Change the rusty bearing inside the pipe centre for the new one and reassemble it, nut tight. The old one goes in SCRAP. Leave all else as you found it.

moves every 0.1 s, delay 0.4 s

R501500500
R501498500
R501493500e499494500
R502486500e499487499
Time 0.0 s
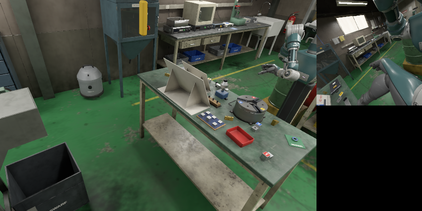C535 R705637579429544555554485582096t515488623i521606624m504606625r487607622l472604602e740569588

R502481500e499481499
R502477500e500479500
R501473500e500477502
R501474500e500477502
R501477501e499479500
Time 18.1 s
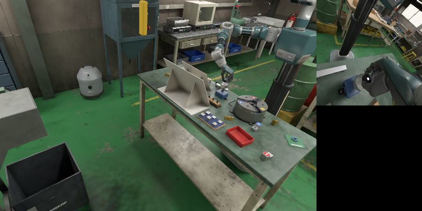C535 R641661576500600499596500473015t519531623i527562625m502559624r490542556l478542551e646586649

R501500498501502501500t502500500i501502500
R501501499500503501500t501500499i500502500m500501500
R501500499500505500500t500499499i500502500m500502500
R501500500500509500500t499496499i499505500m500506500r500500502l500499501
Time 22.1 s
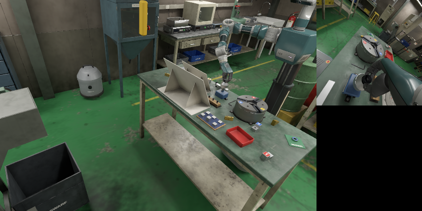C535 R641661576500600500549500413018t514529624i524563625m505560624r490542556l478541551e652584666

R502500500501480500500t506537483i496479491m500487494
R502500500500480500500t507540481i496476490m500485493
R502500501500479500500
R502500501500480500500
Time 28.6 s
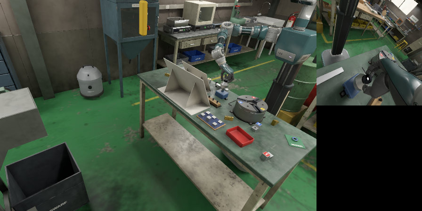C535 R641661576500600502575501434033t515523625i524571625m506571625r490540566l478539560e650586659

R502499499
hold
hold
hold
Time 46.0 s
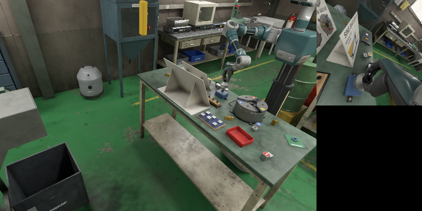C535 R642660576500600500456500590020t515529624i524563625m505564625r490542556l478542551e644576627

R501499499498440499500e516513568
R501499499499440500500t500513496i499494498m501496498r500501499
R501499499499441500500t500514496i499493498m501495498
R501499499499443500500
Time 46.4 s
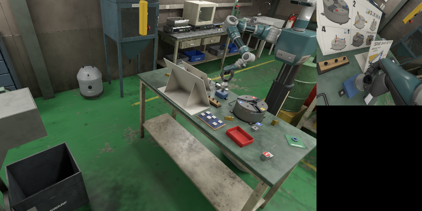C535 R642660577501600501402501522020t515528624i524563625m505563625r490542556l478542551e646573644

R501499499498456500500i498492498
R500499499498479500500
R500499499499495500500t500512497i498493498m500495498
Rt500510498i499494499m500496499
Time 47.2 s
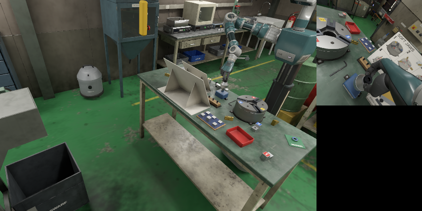C535 R642660577500600500441500419020t515528624i524563625m506564625r490543555l478542551e655572669

R502499499500505500500t500499500i500502500m500502500e501508504
R502500500501518500500t500499500i500503500m500503500e498519501
R501500500501537500500t500498500i500503500m500503500
R501500499501551501500t500497500i500505500m500504500r500498504l500498503
R501499498501558501500r500499503l500499503
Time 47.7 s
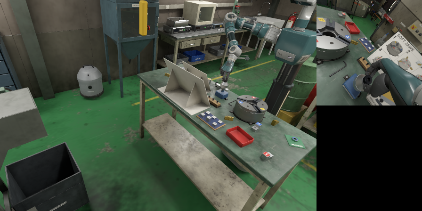C535 R642660576500600500440500420024t514526624i524564625m506565625r490543555l478542551e655573670

R502499498501560501500t501499500m500503501r500498506l501497504
R502500500501561501500r500499504l501499505
R501500500502561501500m500501500l500500503
R502500500502561500500r500500502l500500503
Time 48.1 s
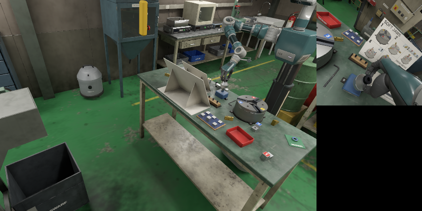C535 R641660577501600500406501465031t514523624i524569625m506569625r490542558l478541552e649581658

R502500500502561500500r500500502l500499502
R502500500501561500500r500500502l501499502
R501499500501561500500r500500502
R501499500501560500500r500500502e496466475
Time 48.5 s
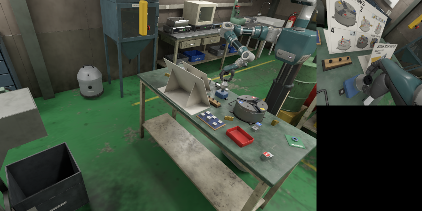C535 R641660576500600499414501551033t515523624i524570625m506571625r490540562l478540557e644589638

R501499500501560501500
R500496499501561502500
R502501501500561500500
R500500501500561500500
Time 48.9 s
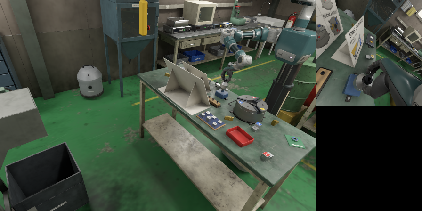C535 R642660577501600499486501599033t515523624i524570625m506571625r490540565l479539559e643590628

R501500501500560500500
R501499499501560501500e502481527
R502499499501561501500
R501499499500561501500
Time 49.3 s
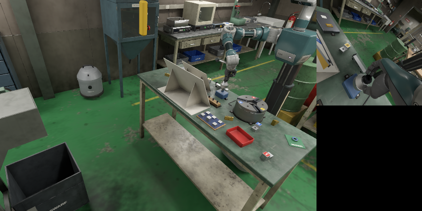C535 R642660576500600500568501573033t515523624i524570625m506571625r490540566l479539559e643590632

R501501501500560501500
R501500501500560501500
R502499500500559501500
R502499500500554501500e521490541
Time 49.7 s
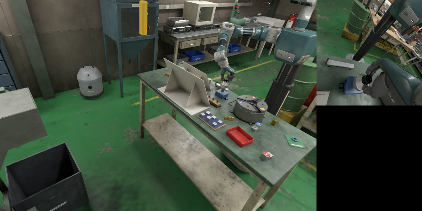C535 R642660576500600501600500493033t515523624i524570625m506571625r490540566l479539559e645585647

R502499499500549502500
R502499498499533501500
hold
hold
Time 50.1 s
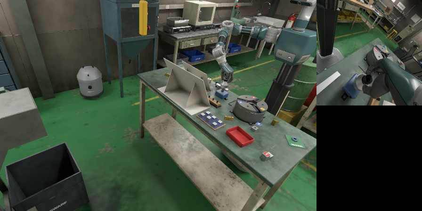C535 R641660577501600501552501414033t515523624i524570625m506571625r490540566l479539559e653583666

R502500499500500501500
R502499500
hold
Rt500502500i499498500m500499500
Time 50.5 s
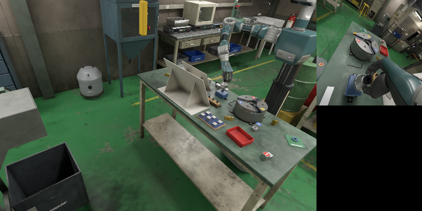C535 R642660576501600500525500403033t515523624i524570625m506571625r490540566l479539559e655581671

Rt500505500i499495500m500495500
R501500499t500505500i500495500
Rt500505500i500495500m500495500
R502500499500499500500t500499500i500495500m500495500
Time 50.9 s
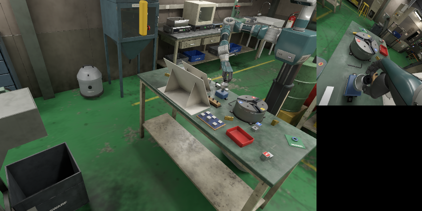C535 R642660577500600500524500403033t515523624i524570625m506571625r490540566l479539559e655581671

R502500499500496500500t500499500i500499500m500495500
R502500500500492500500t500503499i500498499m499500500
R501500500501477500500t501511498i499496499m500499499r500500499l500500499e493513491
R501500501500458500500t501517496i499492498m500496498r500500497l500500497
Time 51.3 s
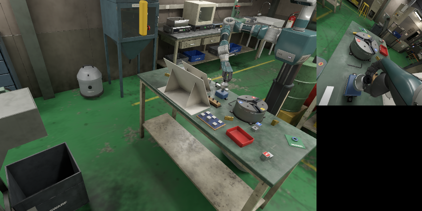C535 R641660577500600500525500403024t515527625i524565626m506565625r490540566l479539559e655581671

R501500500500446500500t501518495i499490497m500492497
R501500499499441500500t500516495r500500497l501500497
R502499499499440500500i498489497m500491496r500500497
R502499500500439500500i498490497l501501498
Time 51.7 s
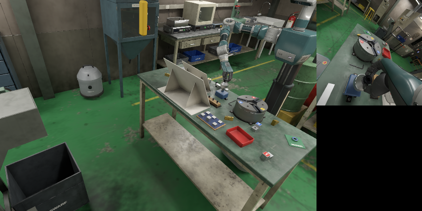C535 R642660577500600501548501412021t516528624i524564626m506564625r490540565l479539559e653585666

R502499500500439500500m500492497r500500497l500501498e486493447
R501499500500439500500
R501499500500439500500t500517495r499500497l500500498
R501499500500439501500
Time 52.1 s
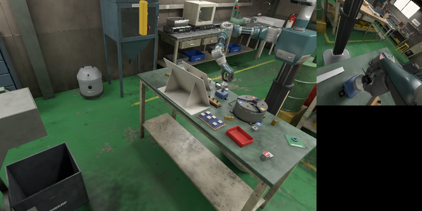C535 R642660577499600499599500489020t516529624i524563625m506564625r491540561l479539555e645588647

R501499500500439501500e498490471
R501499500500439501500r500501499l500501499
R500499500500439501500
R500499500500439501500e501484494
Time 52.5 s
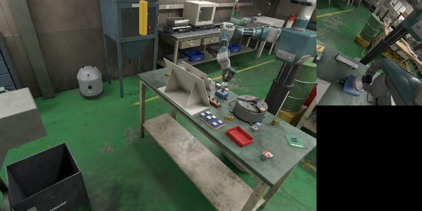C535 R642660576501600499571500570020t516529624i524563625m506563625r490540558l479540552e643585630

R500499500499439501500r500501499l500501499
R500499499499439500500
R500499499500439500500
R501499499500440500500r500502499
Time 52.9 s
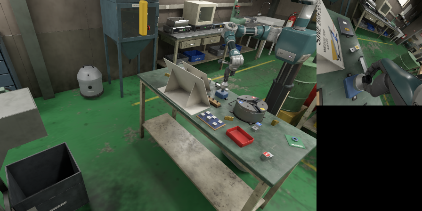C535 R642660577501600499501501600020t515529624i524563625m506564625r490541557l478541552e643579624

R501498499499440500500e506490541
R501498499499440500500e509501557
R502498499499439500500e515512569
R501498500499439500500
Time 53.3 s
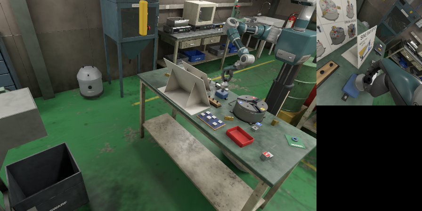C535 R642660577500600500422500563020t515529624i524563625m506564625r490542556l478542551e644572632

R501498500499442500500
R502498499499445500500
R501497499499452500500
R501495499499466500500t503517495e511491515
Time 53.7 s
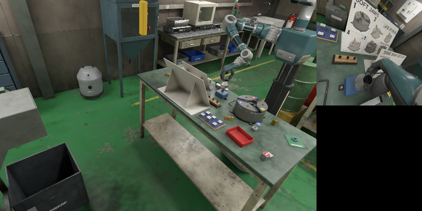C535 R642659577501600500402501480020t514529624i524563625m507564625r490543556l478542551e649574657

R500494499499480500500e507496510
R500494499499488500500e505498507
R501493500499493500500e505499507
R501493500500497500500e503501504
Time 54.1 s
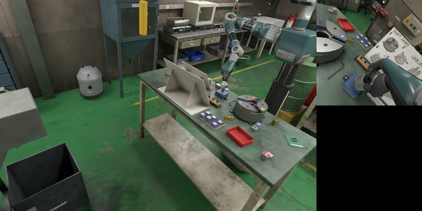C535 R642658577500600501442501418020t514529624i524563625m507564625r490543556l478542551e656570670

R501495499e502502505
R501498499e501502503
Re501501502
hold
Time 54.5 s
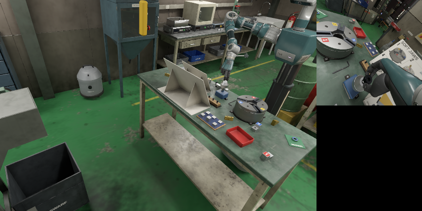C535 R642656577500600500456500410020t515528624i524563625m507563625r490543556l478542551e657570672

hold
hold
hold
hold
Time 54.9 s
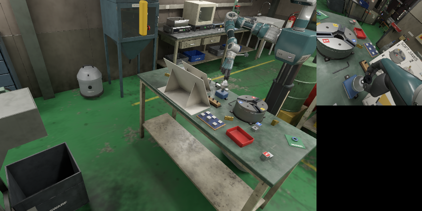C535 R641655577500600500456500410020t515528624i524563625m507563625r490543556l478542551e658571672

hold
R500500502500506500500
R499500506500514500500e505517512
R498501511500522500500e507527514
R496502516501529501500
R495505517501533501500
R494508517500534501500
R495512517500534500500
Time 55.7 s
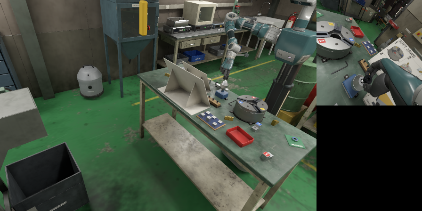C535 R641655578501600500445501417020t515528624i524563625m507563625r490543556l478542551e659577676

R495515518501535500500
R495519518501535500500
R495521517501535501500e488510482
R495522517501535501500e488510482
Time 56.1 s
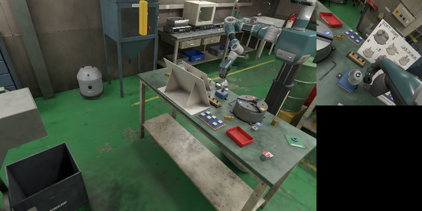C535 R638658586500600500413500452020t516528624i524563625m507563625r490543556l478542551e659582676

R495522517501535500500e490513483
R494523518501535500500e491514483
R495524519501535500500
R495524519501534500500
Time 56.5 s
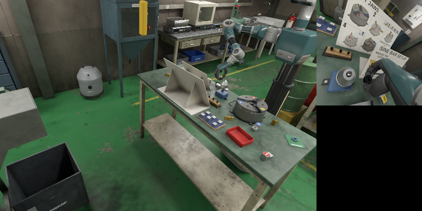C535 R634668594500600500400500507020t516528624i524563625m507563625r490543556l478542551e654587669

R495524518500532501500
R497527514500524501500
R499528508501515500500
R500525504501507500500
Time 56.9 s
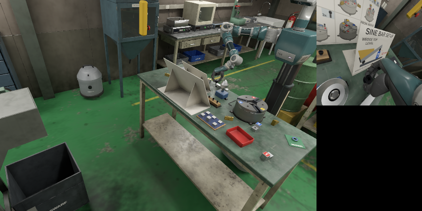C535 R631677601501600500414501550020t516528624i524563625m507563625r490543556l478542551e651593662

R501519501
R501516500m499491496
R501514500
R501508499
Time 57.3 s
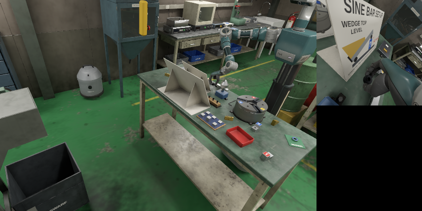C535 R630688606501600500433500574020t516528624i524563625m507563625r490543556l478542551e650600658

Rt501518495m500493498
hold
hold
R502502500t501509498i499496499m500496498
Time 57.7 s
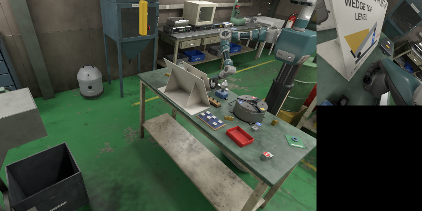C535 R629695607500600500434500575020t515528624i524563625m506563625r490543556l478542551e650603657

R502501500t501500500i501500500m500500499
Rt500499500i500501500m500501500
R502498500t500498500i500502500m500501500
R502488500500500500500t500498500i500503500m500502500
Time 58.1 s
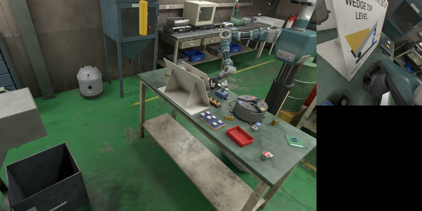C535 R629695606500600500434500575020t515529624i524563625m506563625r490543556l478542551e650603657

R504476499499501501500t500498500i500503500m500503500
R516466496497502504500t500493500i500508500m500508500r500498504l500499503
R529461492495503508500t500488500i499513500m500513500
R536458484492505512500t500484500i499517500m500516500r500498507l501498506e500491503
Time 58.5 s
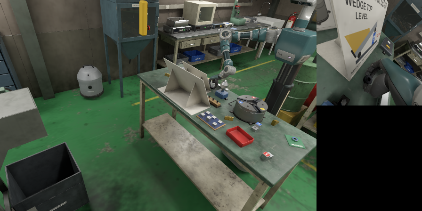C535 R629694607500600500434500575024t515526624i524565625m506565625r490543556l478542551e651602657

R537458477490506515500t500485500i500516500m500516500
R531460467489507517500i500510500r500500504l500500503e488495473
R522463460488508518500r500500502l500500502e481485453
R507469454488508518500r500500502l500500502e480476441
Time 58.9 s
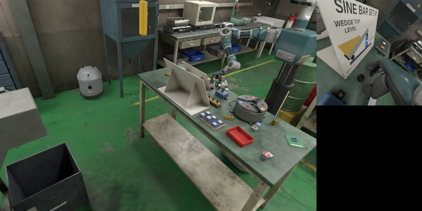C535 R637680605492600494436500577045t515517624i524576625m506577625r490541559l478540554e651597661

R496479455490506515500e485473444
R492497467493504510500e492483458
R493513481496502505500r500500501e497492470
R494521492
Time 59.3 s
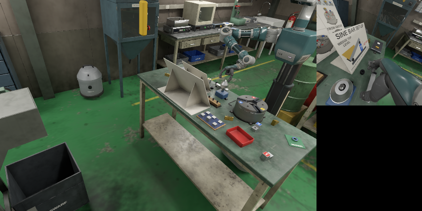C535 R648663590467592479445499583070t515505624i524589625m506589625r490541564l478539558e645592643

R496521496
R498520498500500500500
R499517498
R500510499
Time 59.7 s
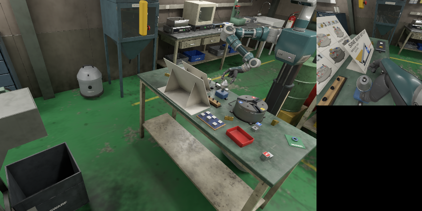C535 R644663578455585473449501586070t515504624i524589625m506590625r490541566l478539559e643588629

hold
R501500499
hold
hold
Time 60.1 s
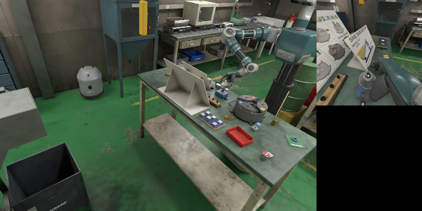C535 R642672577455585473450501586070t515504624i524589625m506590625r490541566l478539559e643592627

hold
R502499500t500505500i500495500m500495500
hold
Rt500505500i500495500m500495500
R501500500t500504500i500495500m500495500
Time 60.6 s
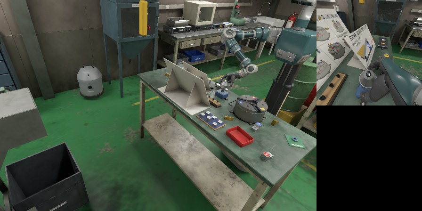C535 R642672577455585473449501586070t515504624i524589625m506590625r490541566l478539559e643592627

Rt500504500i500495500m500495500
Rt500504500i500495500m500495500
Rt500504500i500495500m500495500
Rt500504500i500499500m501500500
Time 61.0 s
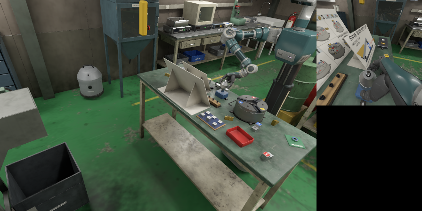C535 R642672577455585473449501586056t515511624i524582625m506582625r490541566l478539559e643592627

Rt500506499i500497499m500497499
Rt501518498i499491499m500491498r500500497l501500498
Rt502529494i498485498m499485496
R502499500t502530493i498484498m500485496r500500497l501500497
Rt502532492i498482497m500483496r500500497
Rl500500498
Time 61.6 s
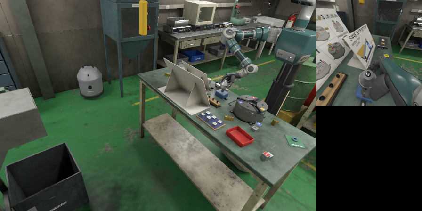C535 R642672577455585473450501586050t515514624i524579625m506579625r490541565l479539559e643592627

R502498500r500500497l500500498
R502497500l500500498
R502496499r499500497l500501498
R502495499
R502493499r500501498l500501498
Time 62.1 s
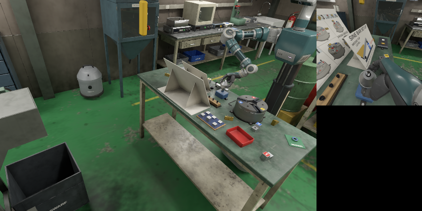C535 R642672577455585473450501586048t515515624i524578626m506578625r491540561l479540555e643592627

R502491500
R502490500
R502489500t505532492m500483495r500501499l500501499
R503489500
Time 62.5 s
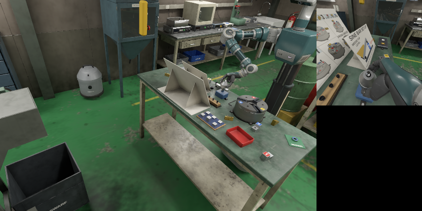C535 R642671577455585473450501586048t514515625i523577626m506578626r490540558l478540553e643592627

R503486500
R502486500t505533492r499501499
R501485500
R503483500
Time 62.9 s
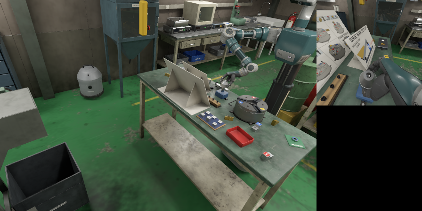C535 R642668577455585473450501586048t513515624i523577626m506578626r490542557l478541551e643590628

R503482500
R502483500
R501486500
R500488499
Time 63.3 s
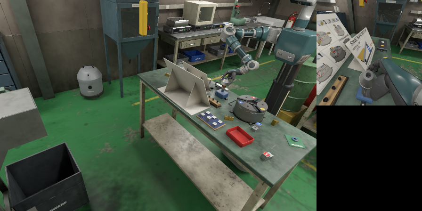C535 R642663577455585473449501586048t514515625i524577626m506578626r490543556l478542551e643587629

R501488499
R502489499
hold
R502497500
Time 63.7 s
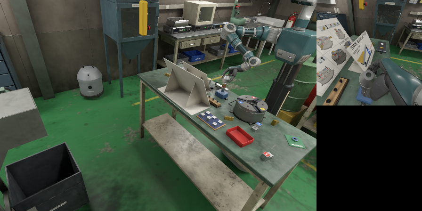C535 R642657577455585473449501586048t514515625i524577626m506578626r490543556l478542551e643583631

hold
hold
R513499498500497500500t505533491m499483495e500497494
R525500496500494500500e500494484
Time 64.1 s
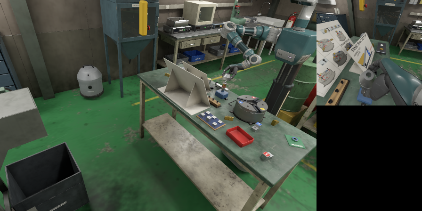C535 R642654577455585473449501586048t514515625i524577626m506578626r490543556l478542551e643582631

R538506494500492500500e500499472
R546515493500490500500e501504460
R545529493500490500500e502517453
R539541494500491500500e506532458
R529548496500494500500e507540469
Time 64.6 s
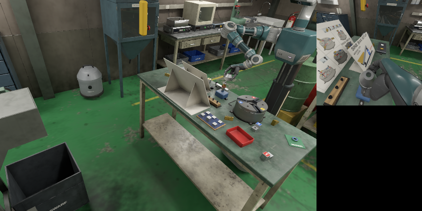C535 R649655576456585470445501583048t516515625i523577626m505578626r490543556l478542551e643581625

R521550499500496500500
R514543499500497500500
R509534499t502532492e508530496
R505525499e505523503
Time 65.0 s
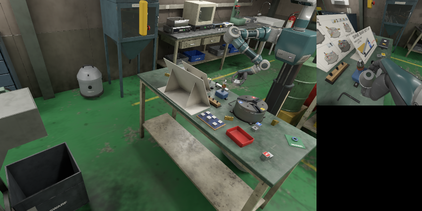C535 R666669573461585464434501575048t516515625i523577626m505578626r490543556l478542551e646593606

R503520501
R502515501
R502513500
R501507499
